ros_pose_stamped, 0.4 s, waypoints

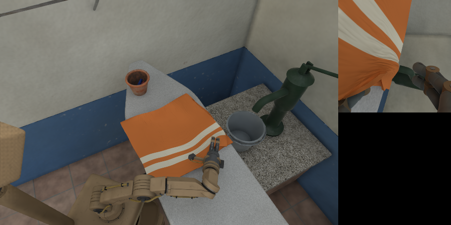R 392 -354 925, 92 8 -39, 39 4 92, 45, tips 0 -30 122, 10 29 123, -10 29 123. Camera -82 -350 1791, 54 21 -82, 33 -94 -3
pose: {position: {x: 0.3924, y: -0.3539, z: 0.9255}, orientation: {x: 0.561, y: 0.617, z: 0.407, w: 0.372}}
gripper: {position: 0.0449}
thumb: {thumb_x: 0.0000, thumb_y: -0.0302, thumb_z: 0.1220}
index: {index_x: 0.0097, index_y: 0.0292, index_z: 0.1230}
middle: {middle_x: -0.0097, middle_y: 0.0291, middle_z: 0.1230}

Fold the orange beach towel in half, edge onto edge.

pose: {position: {x: 0.4125, y: -0.3516, z: 0.9318}, orientation: {x: 0.569, y: 0.609, z: 0.403, w: 0.378}}
gripper: {position: 0.0451}
thumb: {thumb_x: 0.0000, thumb_y: -0.0303, thumb_z: 0.1220}
index: {index_x: 0.0097, index_y: 0.0284, index_z: 0.1229}
middle: {middle_x: -0.0097, middle_y: 0.0287, middle_z: 0.1229}
